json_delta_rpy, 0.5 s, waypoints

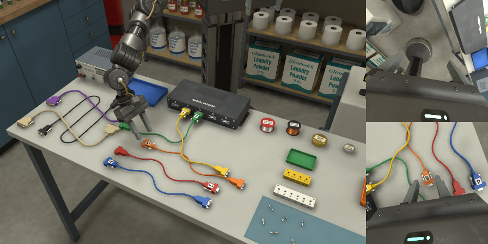R 684 -598 62, 38 27 -88, 57 -82 0, 41. L 452 -69 336, 0 0 -100, 0 -100 0, 110. Camera 1543 -669 861, -72 18 -67, 27 96 -3

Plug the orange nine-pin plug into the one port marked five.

{"right": {"position": {"x": 0.0, "y": 1.2, "z": -45.0}, "rotation": {"roll": 0.0, "pitch": -0.1, "yaw": 0.5}}, "left": {"position": {"x": 0.0, "y": -0.3, "z": 0.1}}}
